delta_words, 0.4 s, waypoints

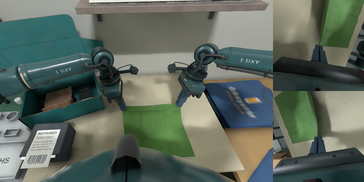R 174 430 322, -23 95 -22, -5 21 98, 2. L -54 433 308, 25 95 -18, 6 -20 -98, 2. Base. Head -3 48. Camera 500, 0 74 67, 100 0 0

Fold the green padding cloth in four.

R right 5 up 9 near 21 tipaway 5 ccw 1 tipright 1 open 1 L right 6 up 9 near 25 tipaway 4 ccw 1 tipleft 2 close 1
